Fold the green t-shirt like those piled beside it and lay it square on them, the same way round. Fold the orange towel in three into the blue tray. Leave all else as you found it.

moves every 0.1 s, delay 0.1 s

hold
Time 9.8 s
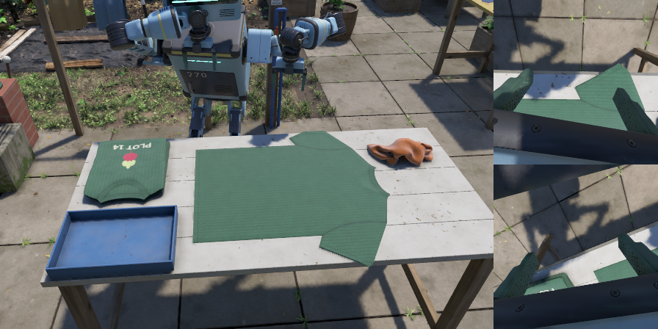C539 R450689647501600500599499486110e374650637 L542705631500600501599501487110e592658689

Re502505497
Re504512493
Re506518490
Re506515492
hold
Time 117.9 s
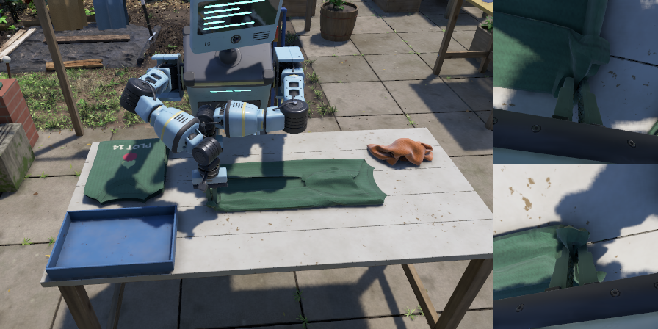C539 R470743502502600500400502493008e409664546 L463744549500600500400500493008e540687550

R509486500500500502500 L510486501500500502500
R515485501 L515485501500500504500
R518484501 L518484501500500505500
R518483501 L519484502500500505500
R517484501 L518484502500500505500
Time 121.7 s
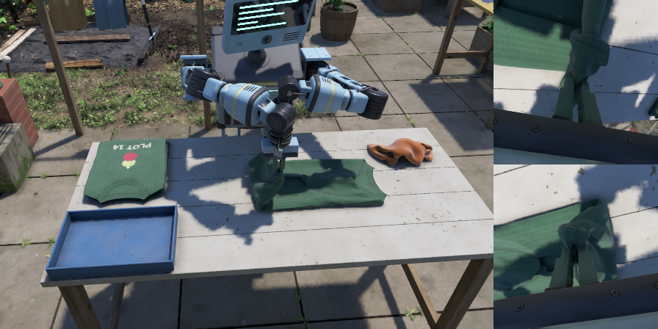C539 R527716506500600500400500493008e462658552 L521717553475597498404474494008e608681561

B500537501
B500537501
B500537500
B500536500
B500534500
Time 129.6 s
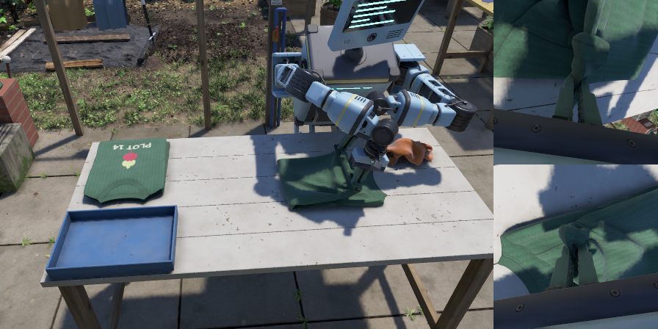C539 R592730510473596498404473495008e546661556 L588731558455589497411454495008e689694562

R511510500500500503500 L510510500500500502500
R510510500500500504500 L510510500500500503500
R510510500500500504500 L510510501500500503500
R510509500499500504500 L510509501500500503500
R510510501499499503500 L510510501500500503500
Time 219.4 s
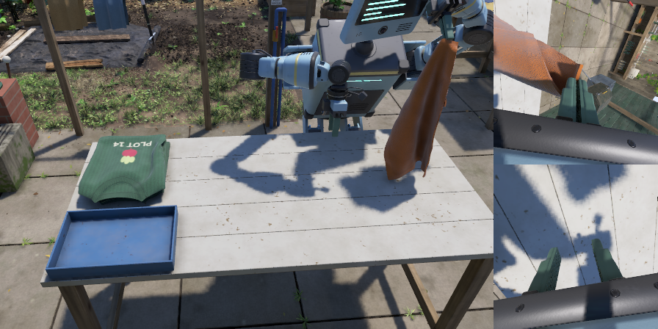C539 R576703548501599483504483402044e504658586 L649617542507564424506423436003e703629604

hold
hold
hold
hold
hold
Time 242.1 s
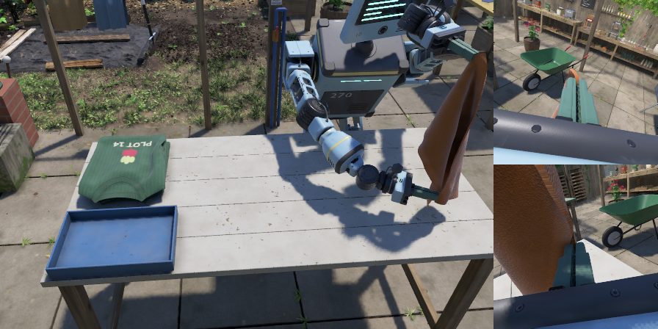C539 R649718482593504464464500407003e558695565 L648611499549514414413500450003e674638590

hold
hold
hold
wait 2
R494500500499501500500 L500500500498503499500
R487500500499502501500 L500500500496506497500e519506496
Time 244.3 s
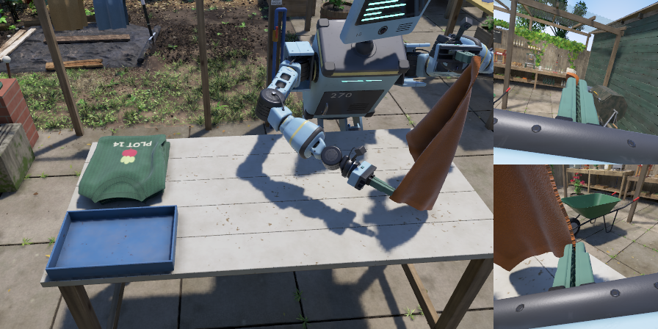C539 R610713482578516439443475421003e517688572 L647615500485472405401502515003e717660589

R473493501497506508500 L500506501494512500500
R473493501497506508500 L500506501494512499500
R472492501497506509500 L499507501495512498500
R472491501497506510500 L499507501496512498500
R472491501497506510500 L500507501496511498500
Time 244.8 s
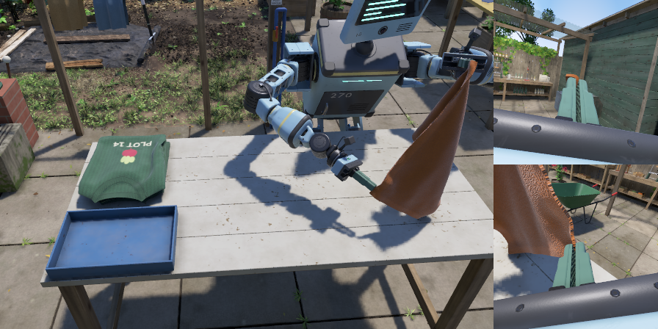C539 R596709482568524430440463429003e508683576 L647618501465465413407506535003e723667590

R473491501498505510500 L501508501496511498500
R474491502498505510500 L499510500497511497500
R474490502498505511500 L500509501497510497500
R474489502498505512500 L499509501497510496500
R475488503498505512500 L499510501498511495500
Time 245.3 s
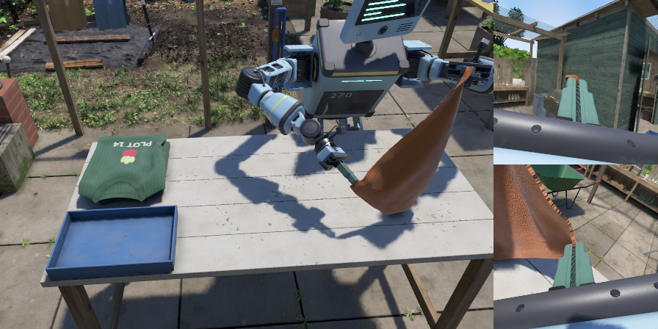C539 R580703483553533422443446438002e501670584 L647624502445462426417514554003e728674592

R476489503499504511500 L499511501498510495500
R476489503500504511500e497478511 L500511501499509495500
R477489503500504512500e496483511 L499512501500510494500
R478488503500503512500e495488510 L499512501500510493500
R478488503501502512500e495489510 L499513501500509493500
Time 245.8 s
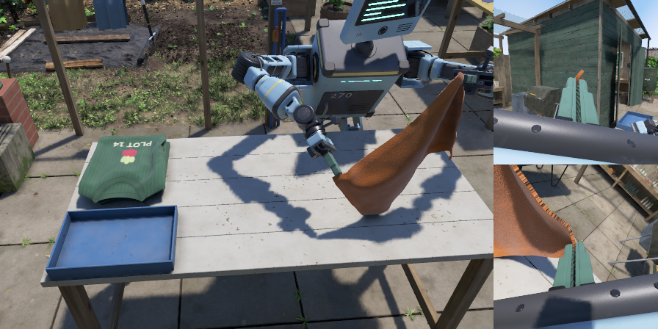C539 R568698485540542418451435443002e499661589 L646630502430467437430522567003e730674594

R479488504501502512500e495491509 L499512501501508493500
R480487504501502511500e495494508 L499513501502508492500
R482487504502502511500e495498506 L499513501502508492500
R482488503502502511500e496500504 L499514501502507492500e498494500
R483488503502501511500e496500504 L499514501503507492500
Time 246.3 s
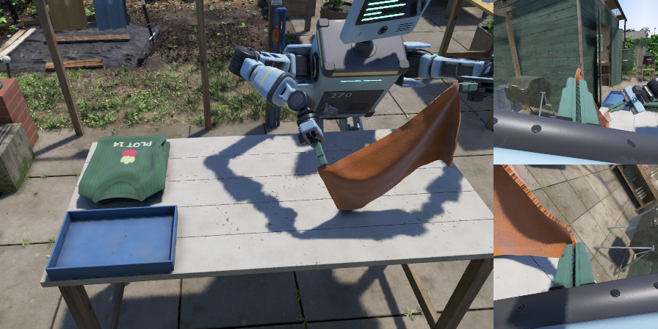C539 R557690487527551418464427442002e496657594 L646637503417480448445529578003e730669595

R484487504503500510500e496501504 L499514501504507492500
R485487504503500509500e497502502 L499514501504507492500
R486488504503500509500e498502501 L499514501504506491500
R487488504503500509500e499502500 L499515500504506491500
R488488504504500509500e500502499 L499515500505506492500
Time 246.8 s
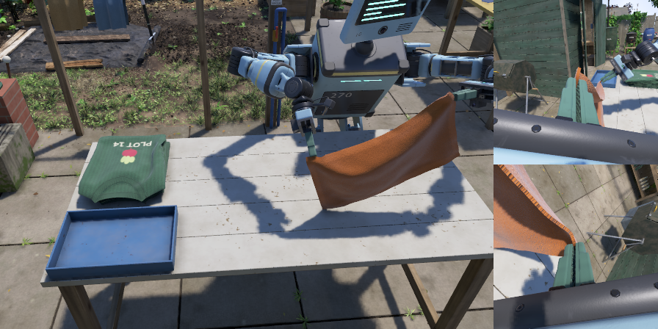C539 R548684489517559421477424439002e494658595 L646645504409497459460531586003e727665595

R488488504504499508500e501502498 L499514501505505492500
R490488504504499507500e501502498 L499513501505505492500
R491489505504499507500e502502497 L499514501506504492500
R492489504504498507500e503501496 L499514501506504492500
R492489503505498506500e504500496 L499514501506504493500
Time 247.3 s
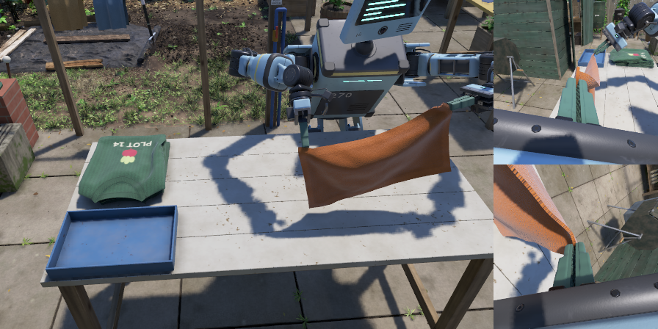C539 R542677492509567426490427433002e494659594 L645653504406515468472526592003e723660593

R493489504505498505500e505498496 L499513501506504493500
R495491504504498504500e504498497 L499514500506503493500
R495490504504498504500e504498497 L500512500506503494500
R495491504504497504500e505497496 L499512501506503494500
R496492503504497503500e505497497 L499512501506502494500
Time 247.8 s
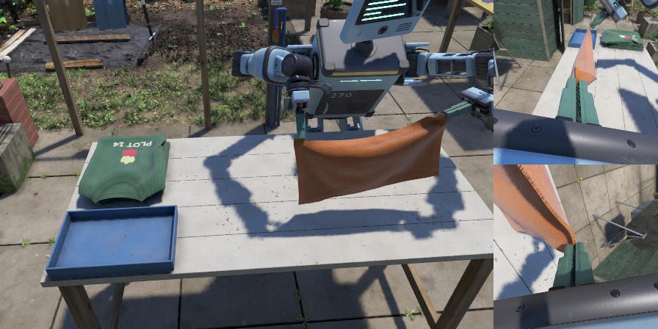C539 R539671494506573432499432427002e497658592 L645660504407530477481518597003e718658590

R498492503504497503500e506499495 L499511501506502494500
R498492504504498503500e505499496 L500510501506502495500
R498494503503498502500 L500510500505501496500
R498495502503498501500 L500509500505501496500
R499497502502498501500 L500505501
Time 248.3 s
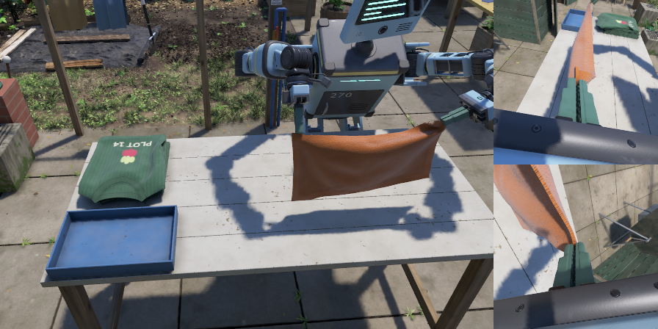C539 R538668495505578438505437422002e499657590 L645666505410541483486509598003e713657588

hold
hold
R500499500
hold
R500500500
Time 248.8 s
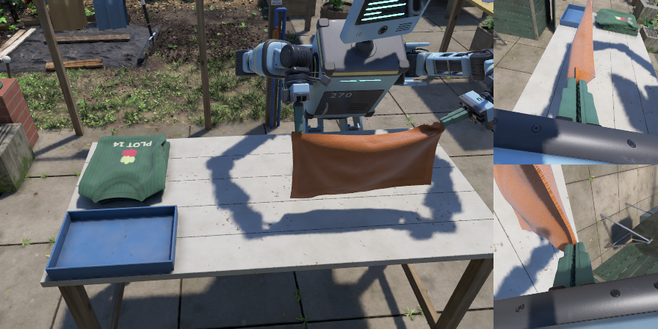C539 R537667496506579439507438422002e500657590 L645667505411542484486508599003e712657588

hold
L500500500
hold
hold
hold
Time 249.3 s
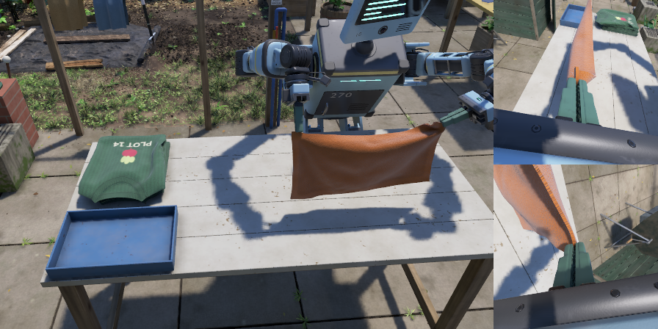C539 R538667496506579439507438422002e500657590 L645667505411542484486508599003e712657588

hold
hold
hold
hold
hold
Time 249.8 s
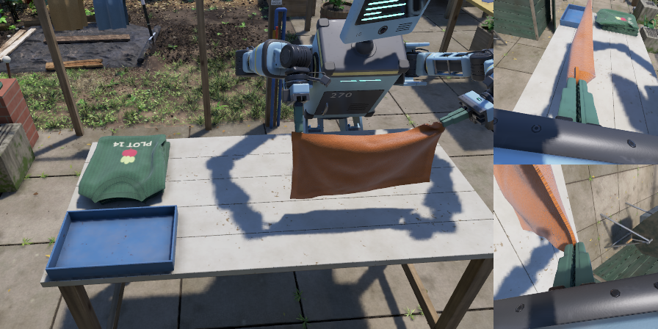C539 R537667496506579439507438422002e500657590 L645667505411542484486508599003e712657588

hold
hold
hold
hold
hold
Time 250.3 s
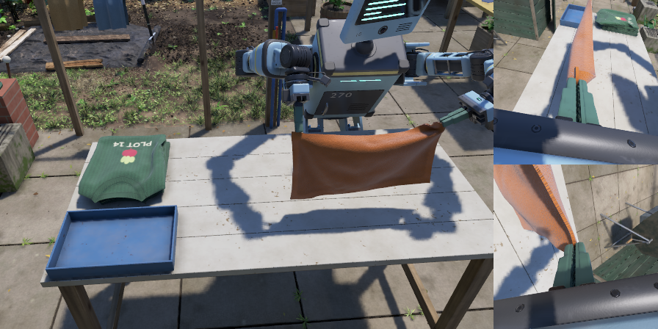C539 R537667496506579439507438422002e500657590 L645667505411542484486508599003e712657588

hold
hold
hold
hold
hold
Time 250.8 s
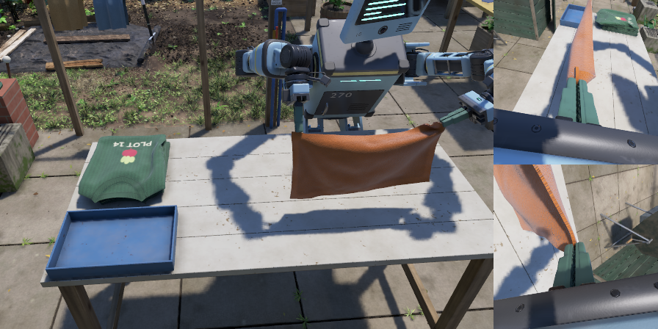C539 R537667496506579439507438422002e500657590 L645667505411542484486508599003e712657588

hold
hold
hold
hold
hold
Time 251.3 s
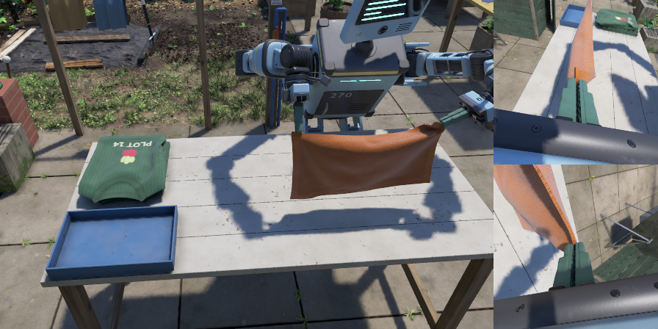C539 R537667496506579439507438422002e500657590 L645667505411542484486508599003e712657588

hold
hold
hold
R498501499 L499503499
R496502498 L498505498501501500500
R495503497 L498506497
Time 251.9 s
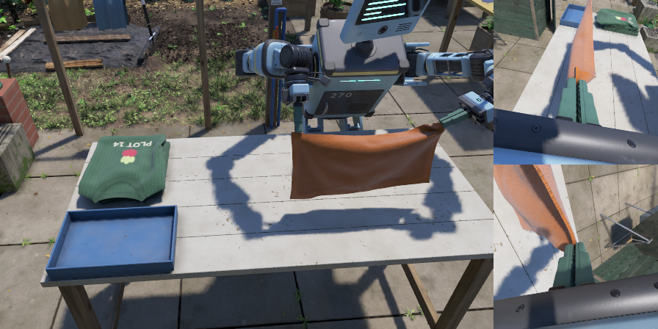C539 R537667495506579439507438422002e499657590 L645668505411542485487508599003e711657587

R494504497 L498507498
R494504498 L497508499
R495504498 L497508498501501500500
R495504498 L497508498
R494506498 L498509499
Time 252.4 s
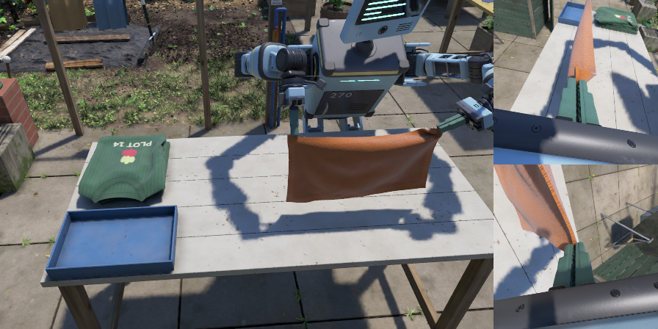C539 R534669494506579439507438422002e499658590 L643672503410542486488507599003e710659586

R494506499 L498510499
R495506499 L498510499500501500500
R495508499 L498511499
R495509499 L498511499501501500500
R496509500 L498512500501501500500
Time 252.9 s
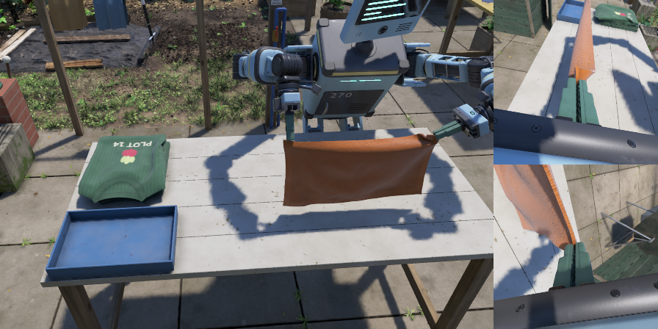C539 R531673493506579439507438422002e497660591 L642678503410542487489507599003e710662584

R496509500 L498512500500501500500
R497509500 L499512500500501500500
R498510502 L499513501500502500500
R498512505500500499500 L499514504499502499500
R497514507 L499514507499502499500
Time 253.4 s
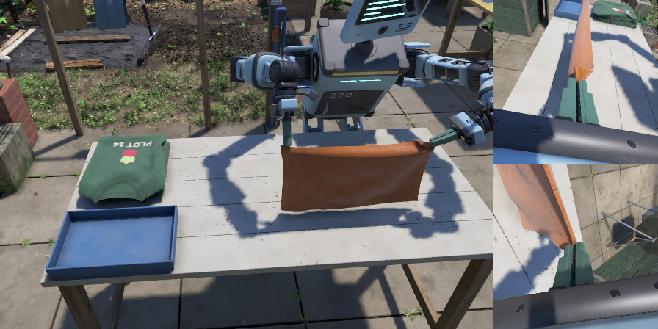C539 R530679494506579439507438422002e495663592 L641685503410542490492506599003e710666583

R497514510500500498500 L499515510498502498500
R497516512501499498500 L498516512498503498500
R498517514501499498500 L498516513497503498500e510501504
R498517515500499498500 L499516513497503498500e511499507
R498517515500499498500 L500515513496502498500
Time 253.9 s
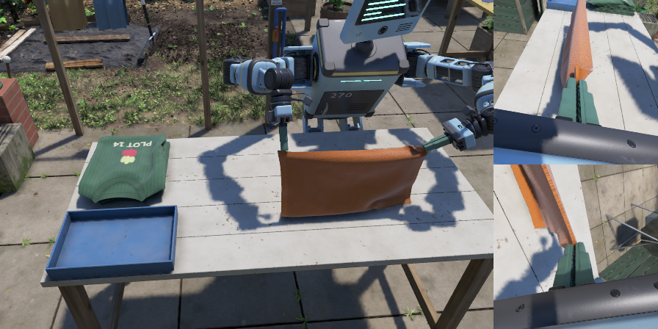C539 R528688500509579439505438421002e488668597 L640693509411545492497511599003e715668585

R498517515501499497500 L499516514495503498500
R498519516 L499518515495503497500
R498519517501499498500 L499517516495503497500
R499519519501499497500 L499517518494504497500
R498519520501499497500 L499517518494504497500
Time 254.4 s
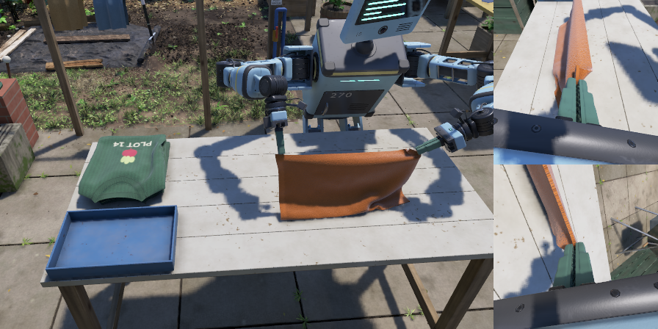C539 R527698509514579440504439421002e481674605 L639703518413548492503520598003e722669589

R498520520501499498500 L499517518494504497500
R498521521501499497500 L499517519493504497500
R498520521501499497500 L499517519492504497500
R498519521501499497500 L498517519492505496500e508500507
R498519521502499497500 L498517519492505496500e507500506
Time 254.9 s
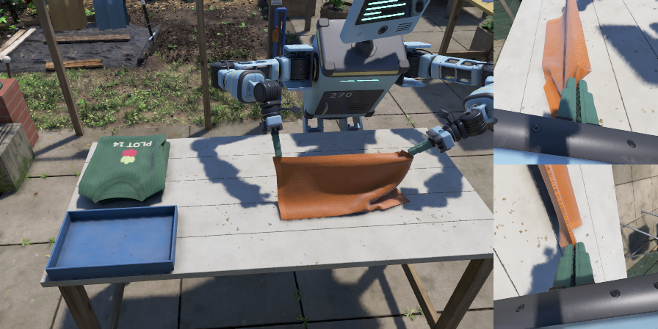C539 R526709521519578441502440420002e474680616 L638712528415552492512533594003e729671594

R498519521502498497500 L499517518492506496500e508501507
R499519521502498497500 L499518519490507496500e507501506
R498520521502499496500 L499518519489507496500
R498520521502499496500 L499517519489507496500
R498519521502498496500 L498518519489508495500
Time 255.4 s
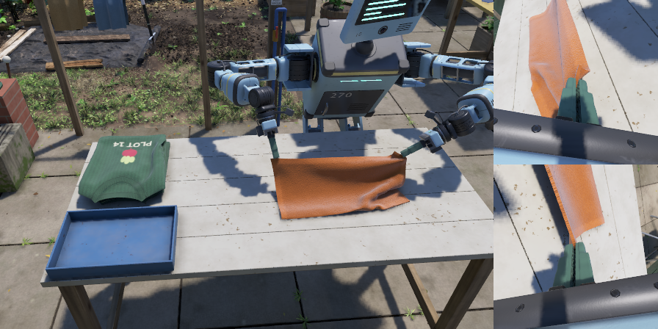C539 R525720532526579444500442418002e470685627 L638722539418557493525548584003e733672597

R498518521502498496500 L498517519489509495500
R498518520503499496500 L498516519489509495500
R498517520503498497500 L499515518489509496500
R499516519502498497500 L499514517489509496500
R499515518502499496500 L499514517489509496500
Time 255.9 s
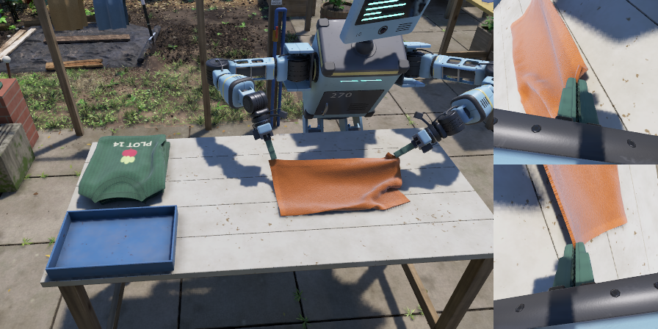C539 R524729544533579448499445416002e468688638 L637731549422562494543561566003e736673599

R498513518503499497500e500506517 L499512516490508496500
R498512517503499497500e499507515 L499511515491508497500e502496502
R499511515502499497500 L498509514491508497500e500495501
R499510514502498498500 L498509514492507497500
R499511515503498499500 L499510514493507497500
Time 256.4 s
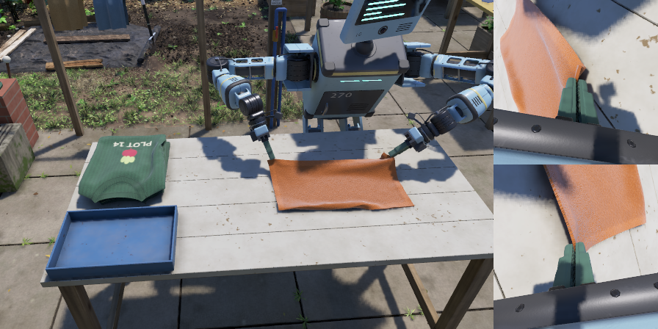C539 R523736553539579452497449414002e467691648 L636737558425565494556569546003e737673601

R499510514503499498500 L499508513493507497500
R499509513 L499507512492507497500
R499508512502499499500 L499507511493506498500
R499507512503499499500 L499507511494506498500
R499507511503499499500 L499507511494506498500
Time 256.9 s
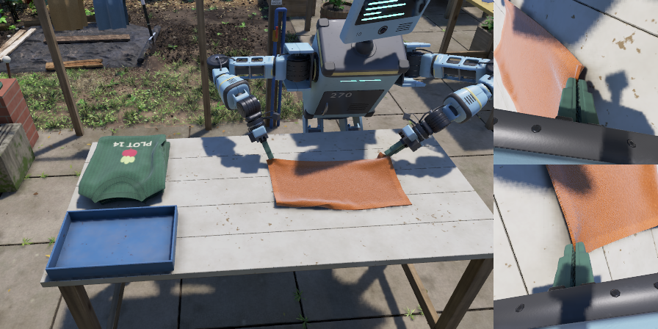C539 R523741560542579456498453412002e468692654 L635742564427568494564571529003e737672601

R499507511502499499500 L499505510494506498500
R499506510502500499500 L499505509494505498500
R499505509502500499500 L499505509495505498500
R499505508502499499500 L500504508495505499500e501502501
R499505508502499499500 L500503508495505499500e503505502
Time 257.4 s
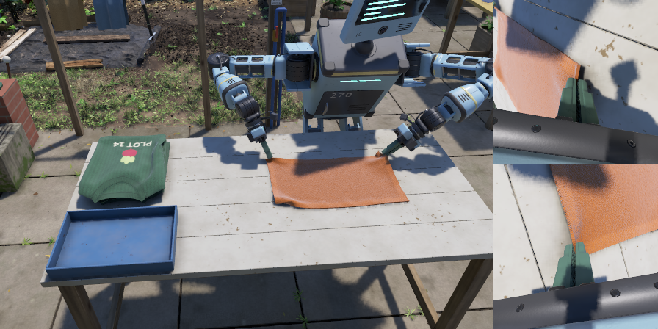C539 R522745566544580460498456410002e468692658 L635744570429570494569571515003e736670601

R500504507 L500503507496504499500e502505501
R500503506502500500500e501503504 L499503506497504499500e501503500
R499503504e500503502 L499502503498502499500e499502499
hold
L500499500
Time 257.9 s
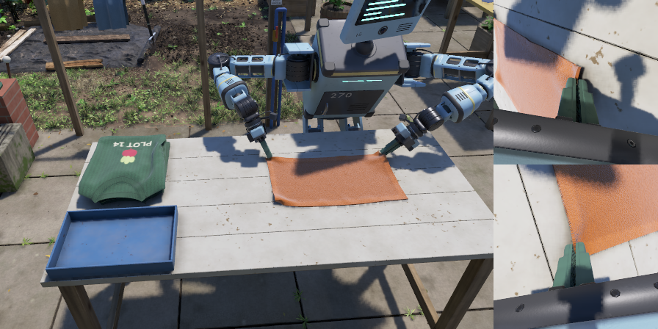C539 R522746568545581461498458409003e468693661 L634746573430571494570571506003e737672601

hold
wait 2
R500502503 L500500502
R499502505 L500501505e503504502
R499502507502499500500 L500501507e504506503
R499502508 L499500508e502504502
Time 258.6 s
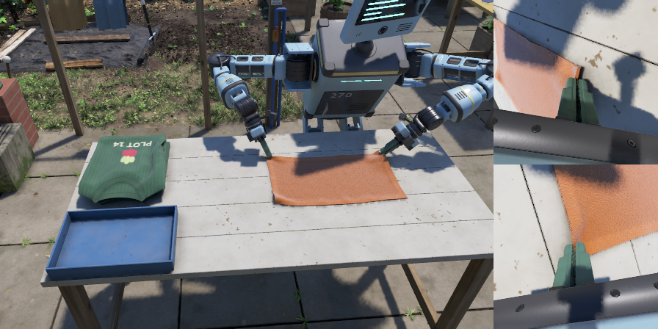C539 R522746570545581462498458409003e469693662 L635746574430571494571571506003e738673602

R499502508502500501500 L499500508e502504502
R499502509502500501500 L500501509e504503503
R500502510 L500501510e503505503
R499503510502500500500 L499501509e502505502
R499503509 L499501509e502505502
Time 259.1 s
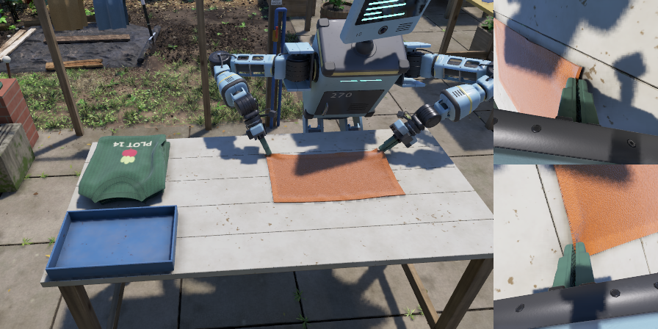C539 R522747575545582464498460408003e469693666 L634746579430571494571571506003e740675603

R499502508502499501500 L500500508e505506504
R499502507 L500500507e503508503
R500502506502500500500 L500501505e502507502
L500501503
hold
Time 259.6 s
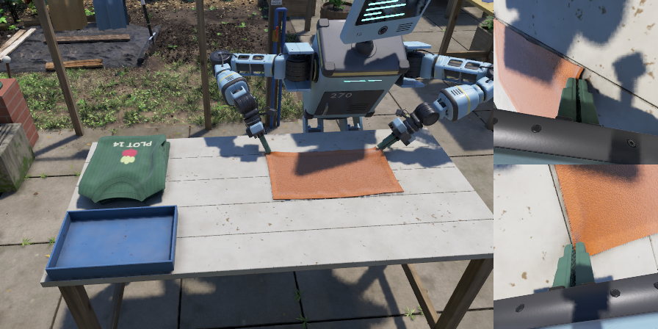C539 R521747578545582465499462408003e470694669 L634747582430571494571571506003e741678605

hold
hold
R499500501501500500510
R498499502501500500517
R498498502
R498497503501500501504
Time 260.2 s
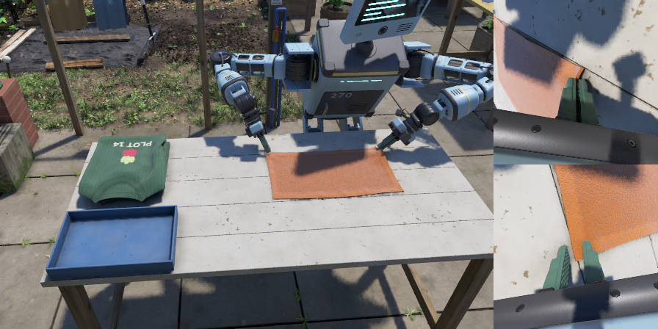C539 R521746579545583466499462407020e470694670 L634747583430571494571571506003e742678605

R498493502
R498490502501500502503
R498488502501500502500
R498488502502500502500
R500490500502501501500
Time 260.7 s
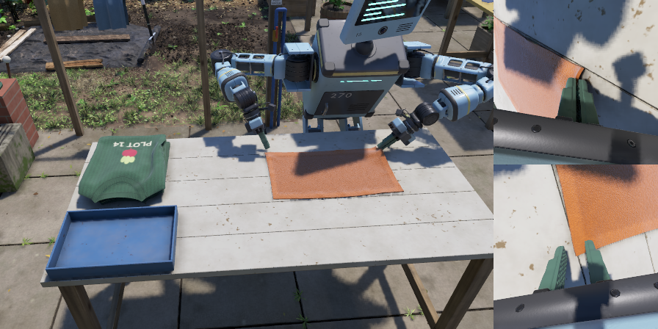C539 R520742580543584467500464407026e471693671 L634747583430571494571571506003e742678605

R503493498502503500500
R504494497502504500500
R504493496503504500503
R505492496503505500500
R506492496503505500500
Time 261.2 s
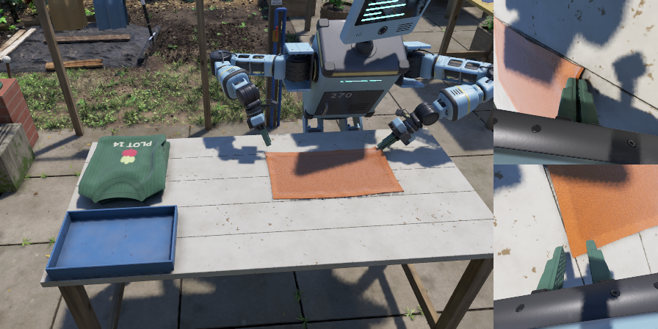C539 R521737579540586469494468405029e470692668 L634747583430571494571571506003e742678605

R507491496503505500500
R508490495504506499500
R509491494504506499500
R510490493504506500503
R511490493504507500500
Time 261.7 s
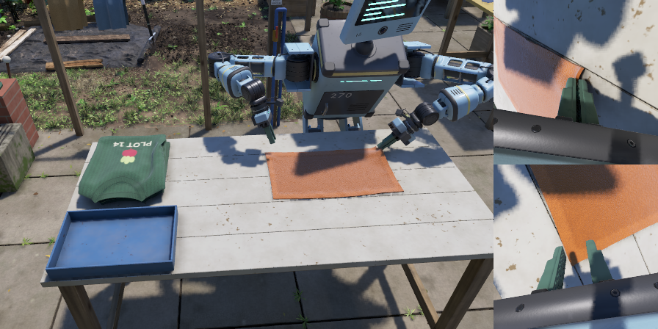C539 R526732576538588471484475404029e468691661 L634747583430571494571571506003e742678605

R513490492504507500500
R516491491504507500500
R518491490504507500500
R521491489505507499500
R524491488505508499503
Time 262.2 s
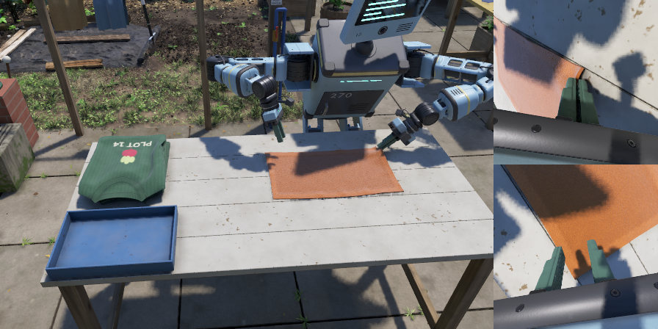C539 R534727571534590473471483406032e467689647 L634747583430571494571571506003e742678605

R527492487505509500500
R530492485505511501500
R534493483506513502500
R537494482506513502500
R540496481506514502500
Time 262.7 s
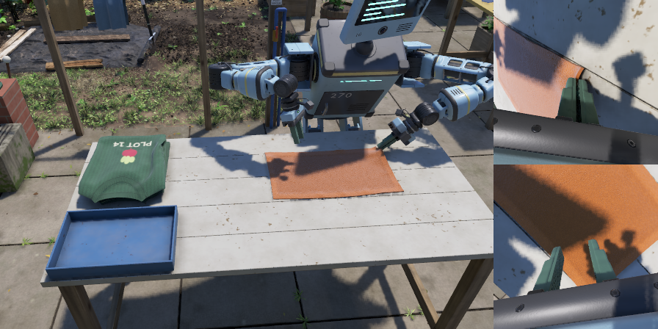C539 R551723563527593478452493412035e472685621 L634747583430571494571571506003e742678605

R542496481506515502503
R543497480506514502500e537476450 Le500500499
R545499480506514502500e541474454
R545499481506515502500
R545501481506514501503 L500500500
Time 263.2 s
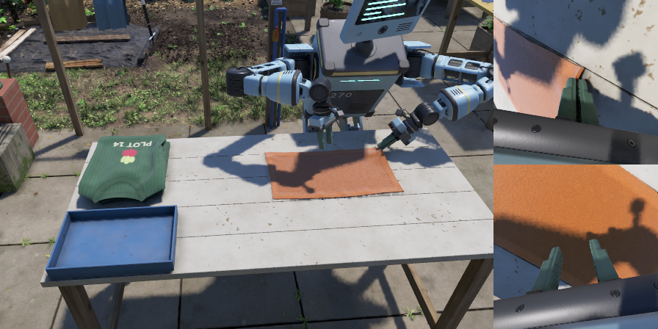C539 R578721551517597484428501430038e496675587 L634747583430571494571571507003e742679605

R544502481506514501500
R543504483506514502500
R541505484505513502500
R538506485504511502500e546494481
R535507486503510502500e542497485
